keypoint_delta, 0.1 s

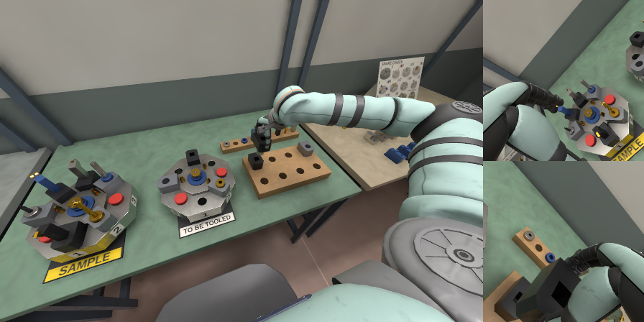R 83 369 440, 0 100 0, -33 0 94, 60, tips 13 3 105, 19 75 106, 5 75 106. L -391 156 41, 0 100 0, 33 0 -95, 81, tips 13 10 103, 18 -89 104, 3 -90 105. Base. Head -19 44. Camera 1432, 2 74 67, 100 -2 0

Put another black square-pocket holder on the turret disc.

R455482464495501513504501485t501540491i499479499m500481496 L499500499501500500501500500 B500500500
